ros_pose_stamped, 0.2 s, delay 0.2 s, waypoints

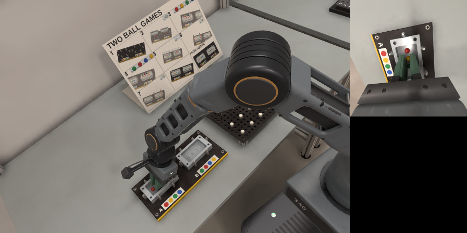R 447 -337 5, 36 6 -93, 16 -99 0, 10. Base. Camera 459 50 751, -19 -59 -78, -83 52 -19
pose: {position: {x: 0.4473, y: -0.3371, z: 0.0048}, orientation: {x: -0.979, y: -0.081, z: -0.187, w: 0.015}}
gripper: {position: 0.0104}
base: {forward: 0.0000, left: 0.0000, turn_left: 0.000}

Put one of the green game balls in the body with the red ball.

pose: {position: {x: 0.4471, y: -0.3380, z: 0.0055}, orientation: {x: -0.979, y: -0.080, z: -0.185, w: 0.013}}
gripper: {position: 0.0174}
